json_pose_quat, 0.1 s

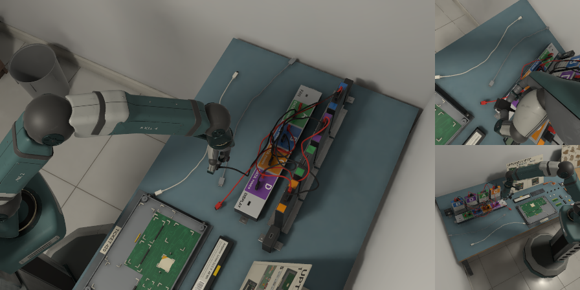R 544 -208 217, -48 -30 -82, 75 35 -56, 10, tips 18 30 106, 18 63 108, 6 45 63. Base. Camera 298 -690 1431, 21 40 -89, 80 -60 -7
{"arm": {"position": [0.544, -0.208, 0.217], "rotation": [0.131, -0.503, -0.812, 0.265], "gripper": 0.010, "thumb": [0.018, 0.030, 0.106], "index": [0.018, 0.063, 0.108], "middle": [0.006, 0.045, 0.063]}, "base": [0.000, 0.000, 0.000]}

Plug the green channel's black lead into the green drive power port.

{"arm": {"position": [0.546, -0.206, 0.220], "rotation": [0.114, -0.569, -0.778, 0.241], "gripper": 0.000, "thumb": [0.017, 0.033, 0.104], "index": [0.019, 0.057, 0.105]}}
